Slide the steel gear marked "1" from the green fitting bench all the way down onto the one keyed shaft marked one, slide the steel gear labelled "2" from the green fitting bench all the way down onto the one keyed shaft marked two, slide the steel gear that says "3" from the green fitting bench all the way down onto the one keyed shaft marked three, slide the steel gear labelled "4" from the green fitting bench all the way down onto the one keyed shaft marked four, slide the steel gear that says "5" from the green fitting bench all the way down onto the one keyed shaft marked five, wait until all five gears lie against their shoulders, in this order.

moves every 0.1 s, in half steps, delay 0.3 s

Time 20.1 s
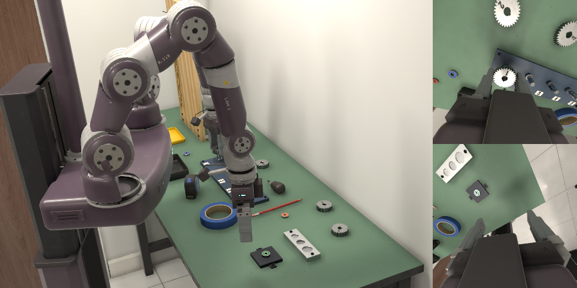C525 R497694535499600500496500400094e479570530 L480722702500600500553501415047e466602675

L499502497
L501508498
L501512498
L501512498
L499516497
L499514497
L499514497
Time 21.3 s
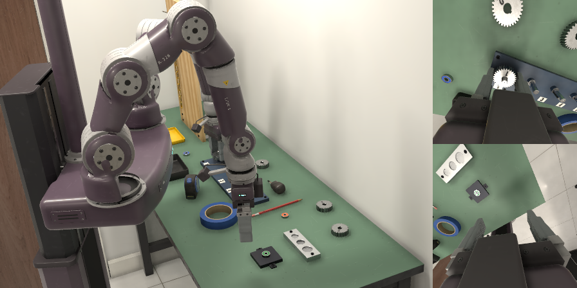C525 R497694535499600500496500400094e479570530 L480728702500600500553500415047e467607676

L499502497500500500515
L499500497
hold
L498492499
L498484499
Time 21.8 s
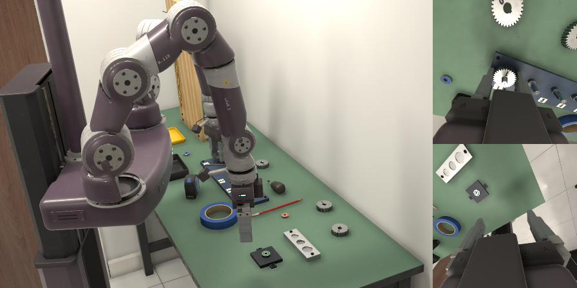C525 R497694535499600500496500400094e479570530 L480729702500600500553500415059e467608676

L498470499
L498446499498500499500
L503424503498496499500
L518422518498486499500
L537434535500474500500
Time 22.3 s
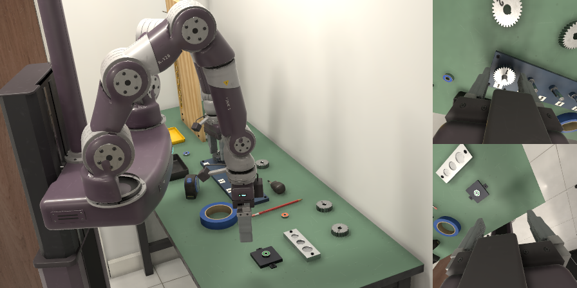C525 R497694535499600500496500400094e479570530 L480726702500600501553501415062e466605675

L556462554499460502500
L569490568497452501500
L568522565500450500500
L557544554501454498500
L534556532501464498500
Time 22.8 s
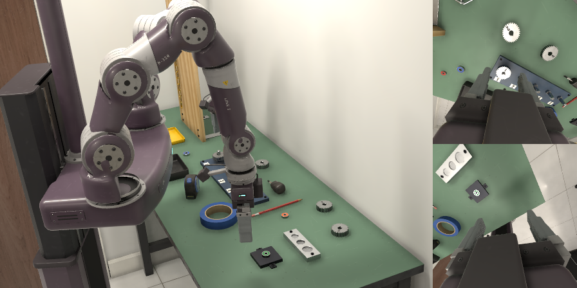C525 R497694534500600500496500400094e479570530 L488709710500600500569500427062e467596673

L514560512503476499500
L505548504503488499500
L500528500503494499500
L499512497
L499502497501500498500
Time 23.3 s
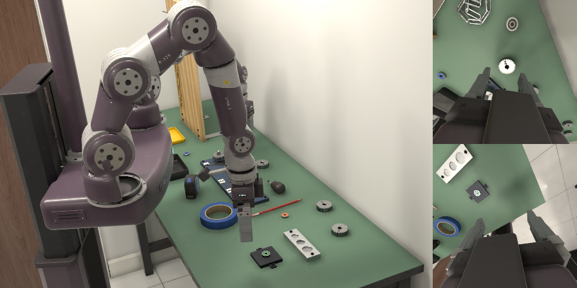C525 R497694535500600500496500400094e479570530 L501721722499600499590500457062e474617678

hold
hold
hold
L500506496502498501500
L500516494
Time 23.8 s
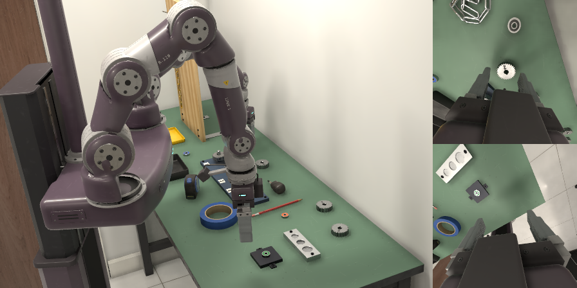C525 R497694535499600500496500400094e479570530 L501725722500600499592500460062e474620679

L501528492501496498500
L501536492501496498500
L500530496
L499518497502500501500
L499506497
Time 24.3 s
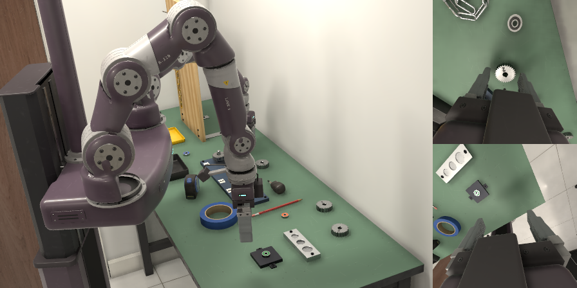C525 R497694535499600500496500400094e479570530 L502730721500600500593500462062e475623679

hold
L498498499
L496498498500500500466
hold
hold
hold
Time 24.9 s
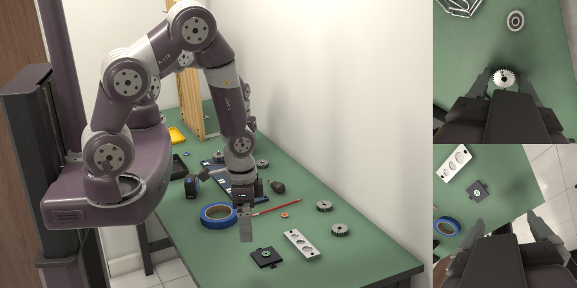C525 R497694535499600500496500400094e479570530 L502734721500600501593500462062e475628678

hold
hold
L498486499
L499470497
L499444497
L495422491
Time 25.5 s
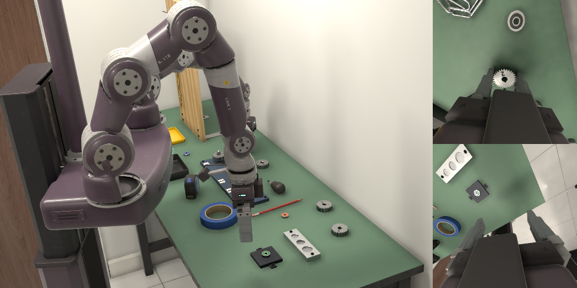C525 R497694535499600500496500400094e479570530 L502734720500600500593500462047e475628678

L487408475498502499500
L480408455498504499500
L470430431497506501500
L462456410497508501500
L458478402497510501500
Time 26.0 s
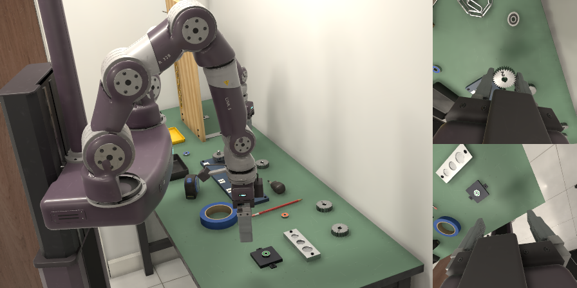C525 R497694535499600500496500400094e479570530 L500716717501600501592500461047e474611676

L460494405497510501500
L464510420497508501500
L472518438497506501500
L483520463500504500500
L494518484
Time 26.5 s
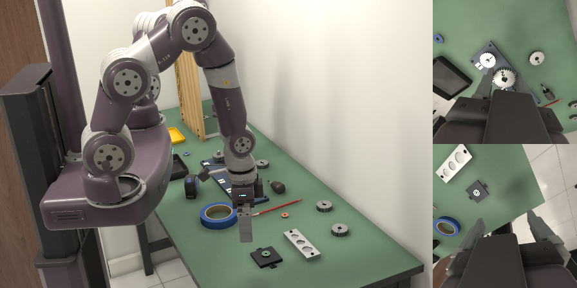C525 R497694535499600500496500400094e479570530 L491709694501600501589500454047e471591667

L496508494
hold
hold
hold
hold
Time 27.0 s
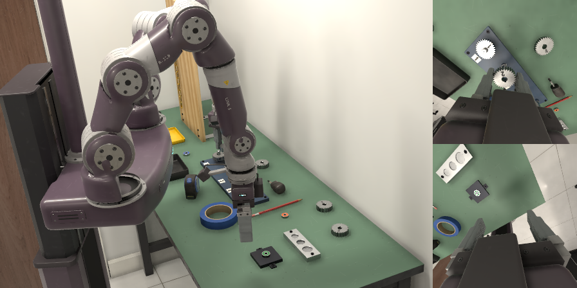C525 R497694535499600500496500400094e479570530 L488714688500600500588500452047e471593665

L499498497
L497504497
L496508494
L496510494500498500500
L496512494
L494514493500498500500
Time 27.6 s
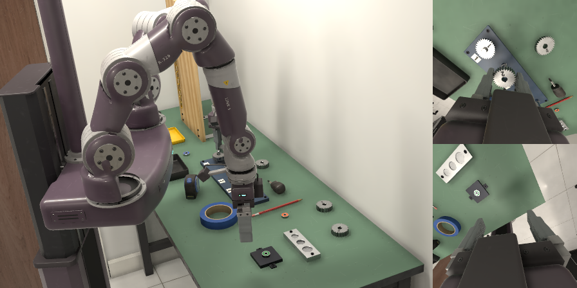C525 R497694535499600500496500400094e479570530 L488715687500600500588500452047e471593665

L495514491
L496512494500498500500
L497508497
L497506497
L499504497
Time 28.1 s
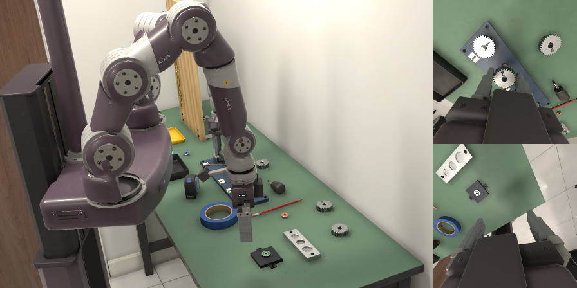C525 R497694535499600500496500400094e479570530 L487719686500600500589500453047e472596666

L498504499
L498502499
L497502497
hold
hold
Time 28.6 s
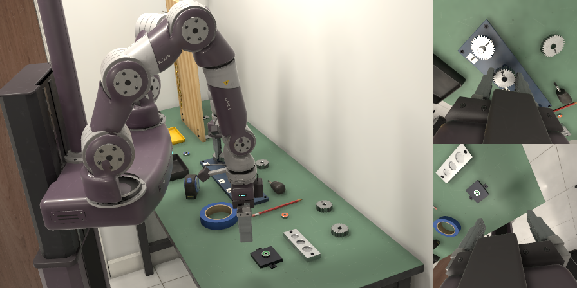C525 R497694535499600500496500400094e479570530 L487722686500600500589500454047e473599667

hold
L497500497
L497504497
L497506497
L499508497
L499512497
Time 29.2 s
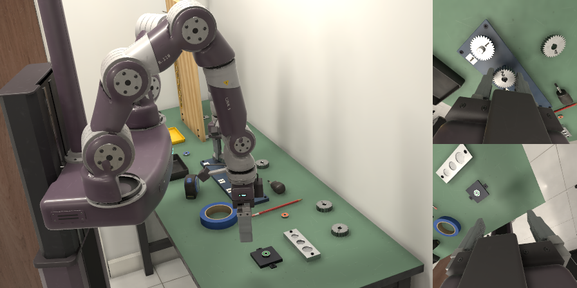C525 R497694535499600500496500400094e479570530 L487723686500600500589500454047e473599667

L499512497
L497512497
L497514497
L497512497
L497508497
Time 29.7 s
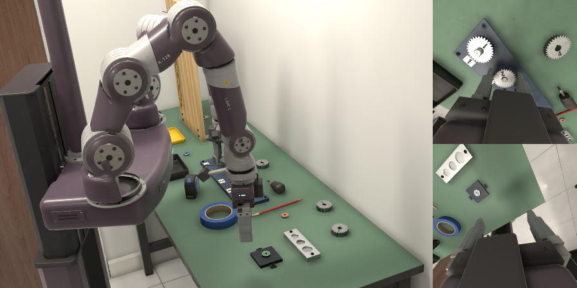C525 R497694535499600500496500400094e479570530 L487726686500600500589500454047e474602668

L499504497
hold
hold
hold
L497502497500498500515
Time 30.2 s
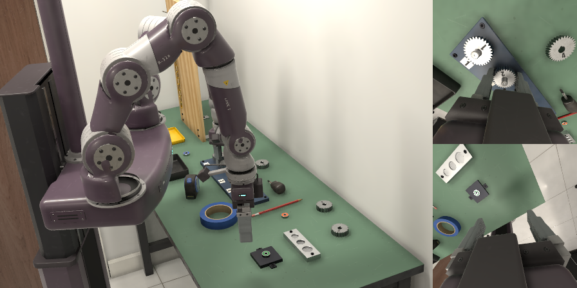C525 R497694534500600500496500400094e479570530 L487729686500600500589500454047e474605668

L497500497
L498498499
L500492500
L498482499
L497466497
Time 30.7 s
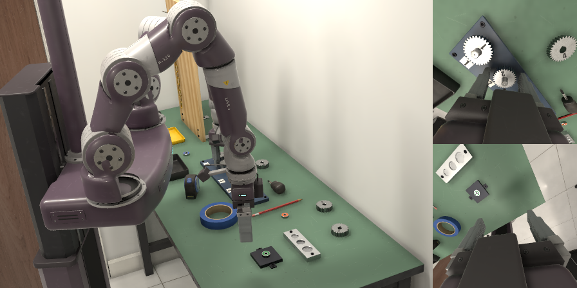C525 R497694535499600500496500400094e479570530 L487729686500600500589500455062e474605668

L500440496
L506420492500498500500
L524422473500488500500
L545438454500478500500
L564464436500470500500
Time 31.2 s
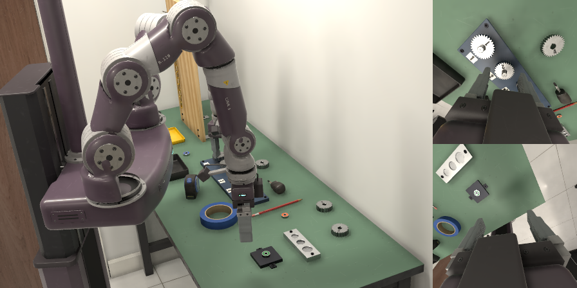C525 R497694535499600500496500400094e479570530 L487719685500600500589500455062e473598666

L578488422500464500500
L585498416500462500500
L583500415498460499500
L581498415498460499500
L584498414499462497500
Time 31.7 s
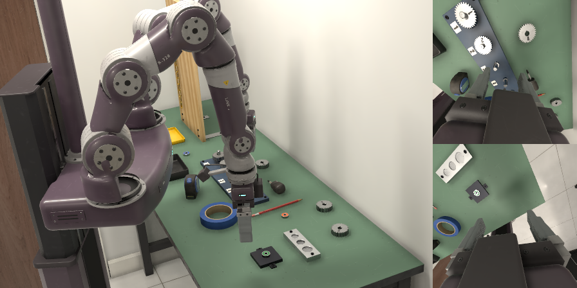C525 R497694535499600500496500400094e479570530 L503709670500600501598501479062e480587653

L586498414499462497500
L586500414499460497500
L586500414499460497500
L584500414499460497500
L583498415499460497500
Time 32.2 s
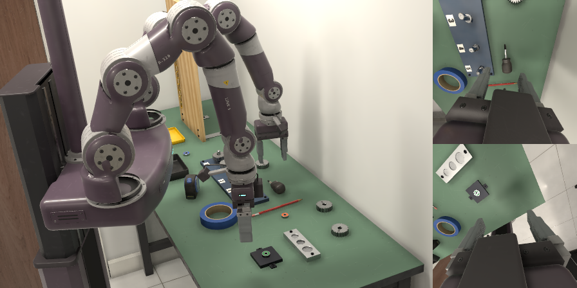C525 R497694535500600500496500400094e479570530 L526708647499600501599500516062e493590636

L583502415499462497500
L578520422499464497500
L566538435499466497500
L544556458499472497500
L521566476499482497500
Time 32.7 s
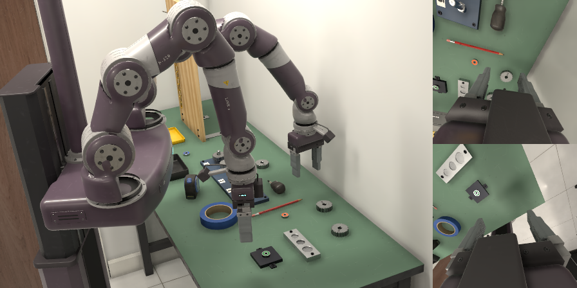C525 R497694534500600500496500400094e479569530 L549709624500600501586500551062e503598621

L506554490499490497500
L501534498501494498500
L500516500
hold
hold
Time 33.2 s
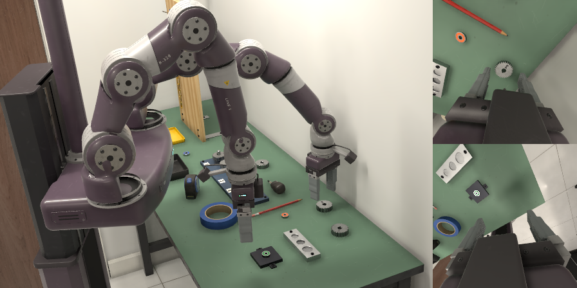C525 R497694534499600500496500400094e479569530 L557724616499600500575500566062e509615615

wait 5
L497498501
hold
hold
hold
L499506497
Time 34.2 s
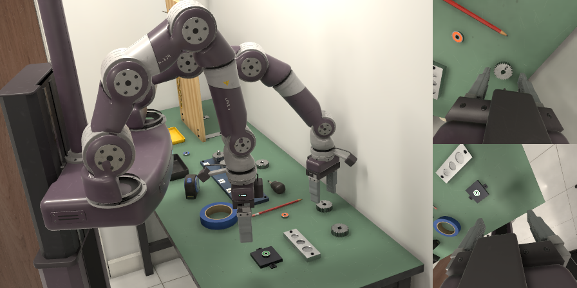C525 R497694534499600500496500400094e479569530 L558725616500600501574499567062e509617615

L499516493498498499500
L499528493
L498534495
L499528497
L498518499
L498508499
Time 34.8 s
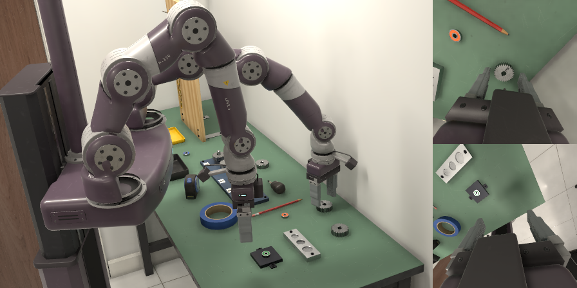C525 R497694534499600500496500400094e479569530 L558729615500600500574500567062e510621614

hold
hold
L498498499500498500466
L498498499
hold
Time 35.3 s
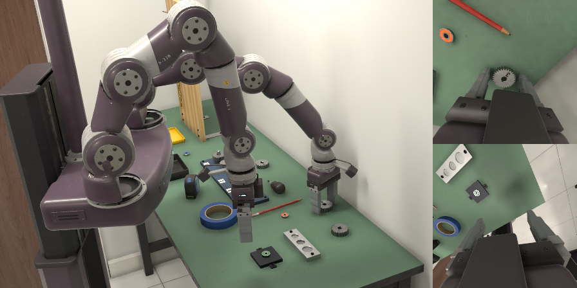C525 R497694534499600500496500400094e479569530 L558734615500600500574500567062e510625614

hold
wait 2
L496484498
L496468500500502500500
L497440503500504500500
L491416507499508502500
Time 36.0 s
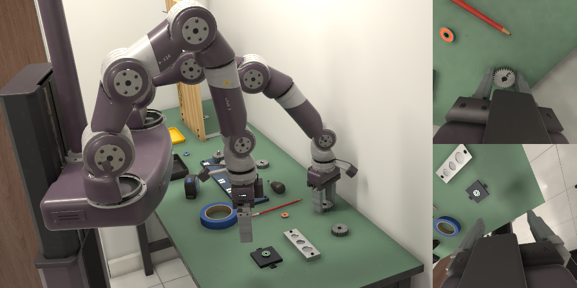C525 R497694534499600500496500400094e479569530 L558734615500600500573500568047e510625614

L474408520499526502500
L457414536499546502500
L441436547499564502500
L431462556499574502500
L427482561500578500500
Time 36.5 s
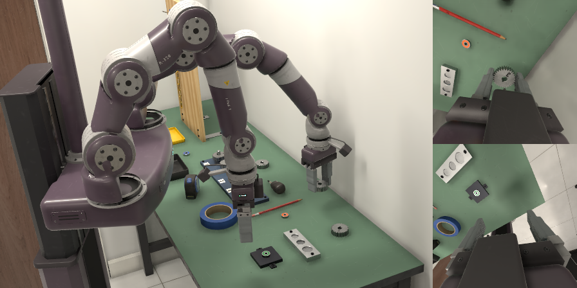C525 R497694534499600500496500400094e479569530 L554715618500600500583500556047e507609616

L424492562500580500500
L424496562502580501500
L425496560502580501500
L425496560501582503500
L425498560499582502500
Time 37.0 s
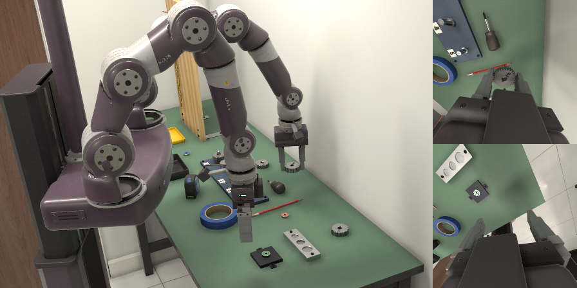C525 R497694535499600500496500400094e479570530 L535708634501600499599499489047e499593625

L425498560500580500500
L424496562500580500500
L425496560502580501500
L425498560502580501500
L426504558502580501500
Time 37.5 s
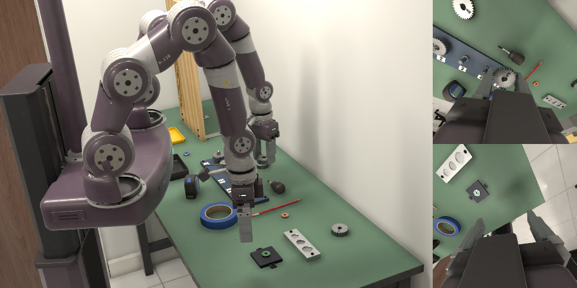C525 R497694535499600500496500400094e479570530 L515708651501600499564499423047e490588638

L432512554500578500500
L448526541500566500500
L462536528502550501500
L479534515502532501500
L491524505502516501500
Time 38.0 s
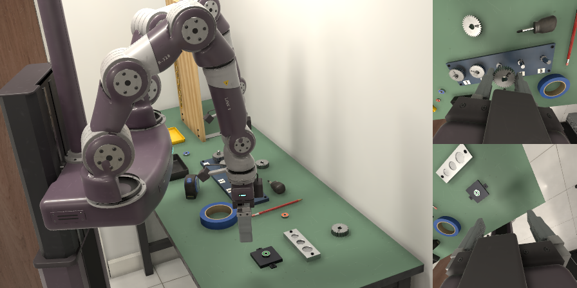C525 R497694535499600500496500400094e479570530 L497711667501600499495499400047e479587651

L496510498502506501500
hold
hold
L498498499
hold
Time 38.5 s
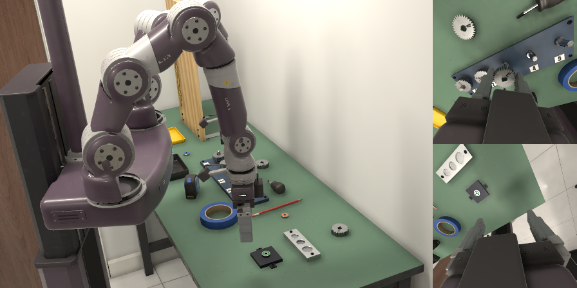C525 R497694535499600500496500400094e479570530 L493718670499600500474500403047e479593656

hold
hold
L499498497
L500504496
L502508494
L502510496
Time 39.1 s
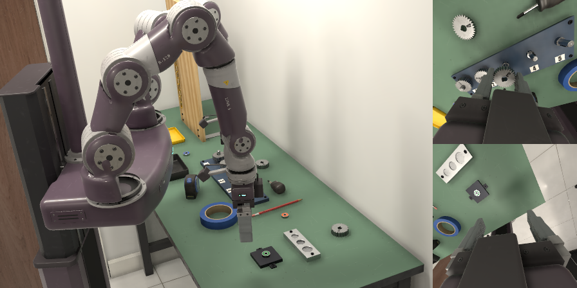C525 R497694535499600500496500400094e479570530 L493718670499600500474500403047e479594656

L499508497
L499506497
L498504499
L498502499
L498502499
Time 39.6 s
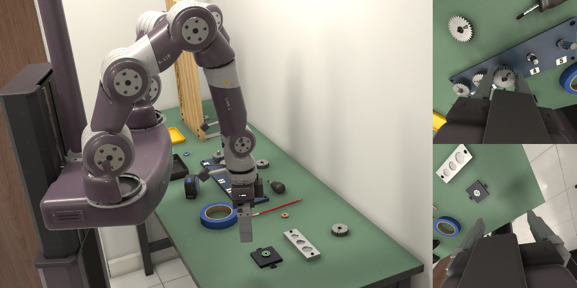C525 R497694535499600500496500400094e479570530 L494721669499600500474500403047e480596657

L498504499
hold
hold
hold
L500496500
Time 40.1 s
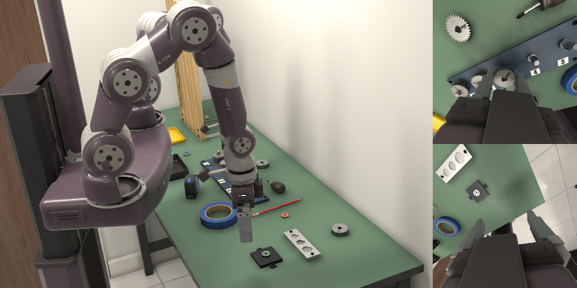C525 R497694535499600500496500400094e479570530 L494723669499600500474500403047e481598657

L500500500
L500504500
L500510500
L500514500
L500514500
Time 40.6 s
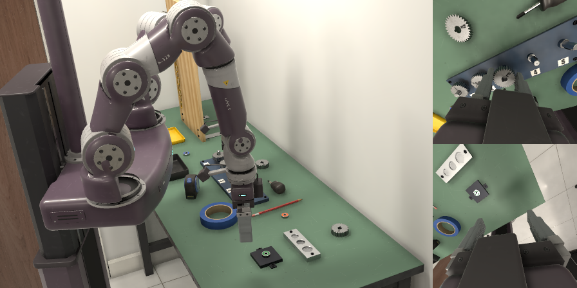C525 R497694534499600500496500400094e479570530 L494723669499600500474500403047e481598657

L500514500
L500516500
L500516500
L498512499
L498506499
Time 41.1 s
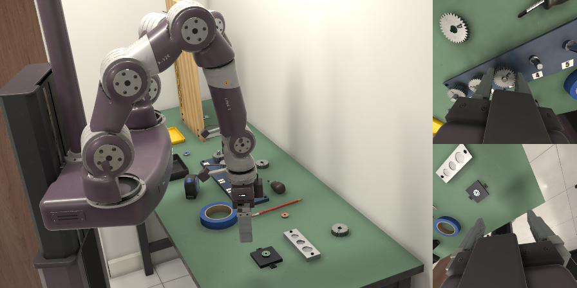C525 R497694534499600500496500400094e479570530 L494727669499600500475500403047e482601658

L498504499
hold
hold
L498502499500500500515
L498500499
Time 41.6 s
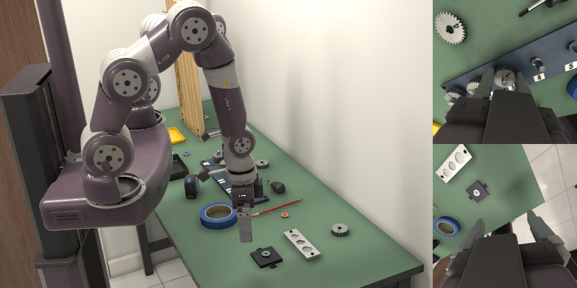C525 R497694534499600500496500400094e479570530 L494729669499600500475500403047e482604658

L498498499
L496494498
L496482498
L497468497
L502440501500504500500
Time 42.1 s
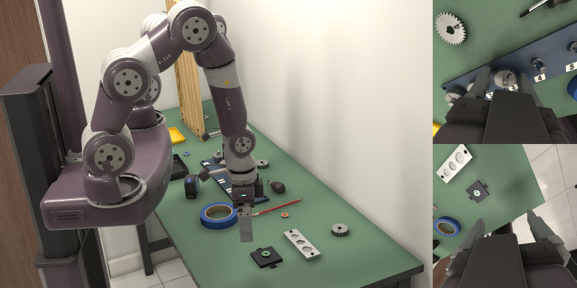C525 R497694535499600500496500400094e479570530 L494729669499600500475500403062e482604658

L507420505500512500500
L520424519500538500500
L535444536498566499500
L547468548498584499500
L551488554500592500500
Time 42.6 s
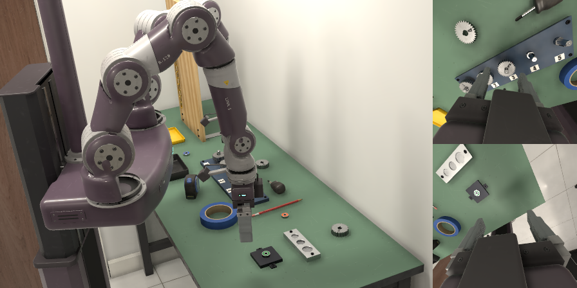C525 R497694535499600500496500400094e479570530 L495715671500600501467500406062e479593656

L550500551500594500500
L548508551500594500500
L544522545501592498500
L538538538501588498500
L524552525501572498500
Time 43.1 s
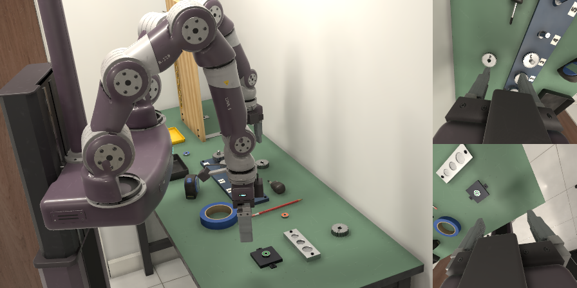C525 R497694535499600500496500400094e479570530 L508710684499600500408499461062e481592658

L512560514501554498500
L505548504501534498500
L500530500501516498500
L497514497501506498500
hold
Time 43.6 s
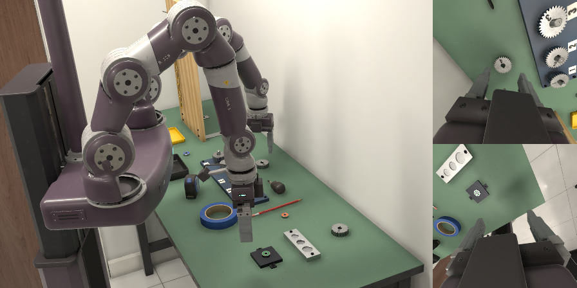C525 R497694535499600500496500400094e479570530 L516723692499600499404499527062e486608663

hold
hold
hold
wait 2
L499496497
hold
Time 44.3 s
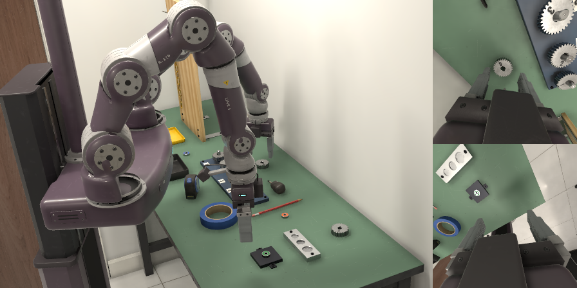C525 R497694535499600500496500400094e479570530 L516725692500600500405500532062e487611664

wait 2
L500506496
L502514490503502499500
L502526490
L501534492501502498500
L500528496
L497516497
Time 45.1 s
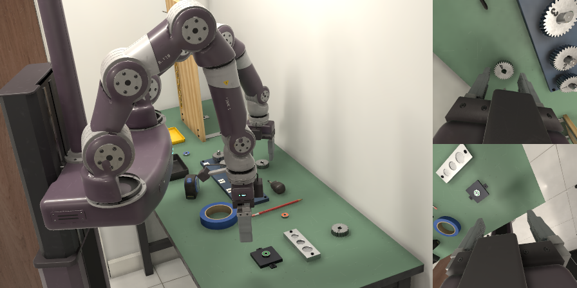C525 R497694535499600500496500400094e479570530 L517728691500600500405500532062e487613663

L498506499
L498500499
hold
L499498497500500500466
hold
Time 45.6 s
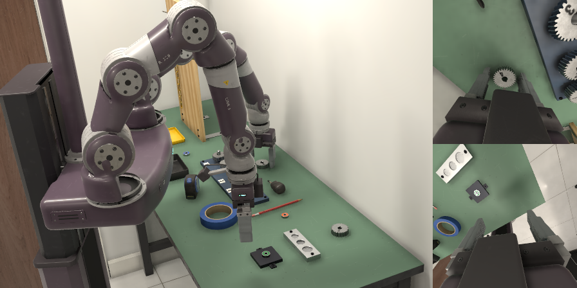C525 R497694535499600500496500400094e479570530 L517734690500600500406500533062e488618664

hold
hold
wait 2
L498482499
L496464498500498500500
L496434494500486500500
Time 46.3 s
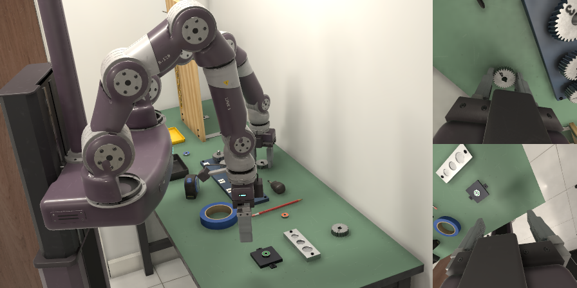C525 R497694535499600500496500400094e479570530 L517734690500600500406500533047e488618664

L493414486500470500500
L488416478499442502500
L485434470499416502500
L483454467499404502500
L482470466499402502500
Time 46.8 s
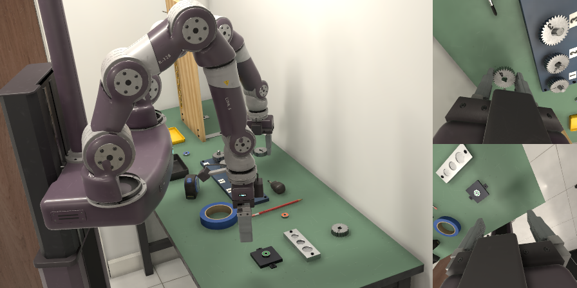C525 R497694535499600500496500400094e479570530 L516719688501600501401501516047e487606662

L482478466499402502500
L481482464500402500500
L482488464500402500500
L482492464500400500500
L482494466500400500500
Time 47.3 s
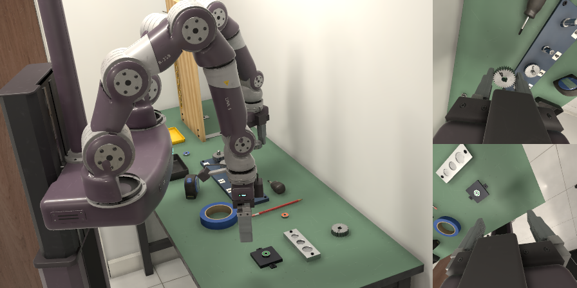C525 R497694535499600500496500400094e479570530 L512710680500600501427500432047e484594656

L480496466500402500500
L482496466500402500500
L482496466498400499500
L480498466498400499500
L482498466500402500500
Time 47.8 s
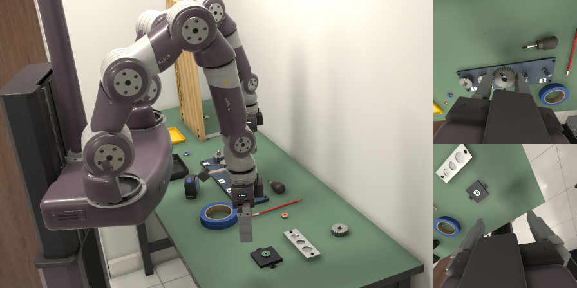C525 R497694535499600500496500400094e479570530 L507709671500600501512501401047e483589652

L482498466499402502500
L483500467500402500500
L483504467500402500500
L485506470500404500500
L487510475500416500500
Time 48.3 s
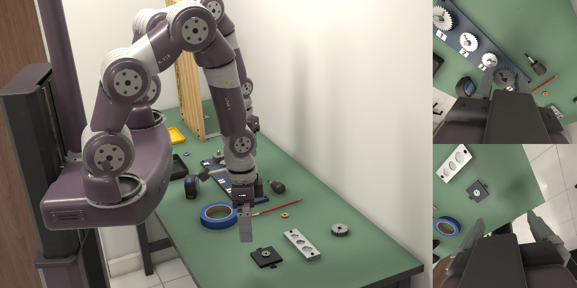C525 R497694535499600500496500400094e479570530 L502709662500600500588500452047e482587648

L486514481500430500500
L492514488500450500500
L496512494500472500500
L499506497501488498500
hold
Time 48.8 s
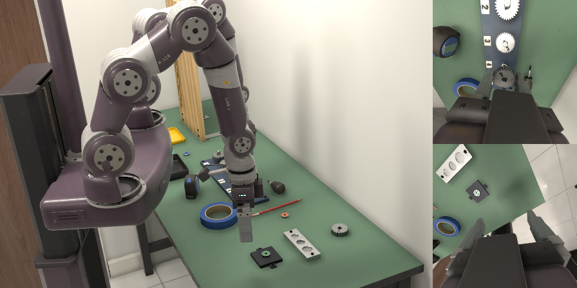C525 R497694535499600500496500400094e479570530 L499713656500600500596500528047e483588645

L496496498500500500500
hold
hold
hold
L500500496500498500500
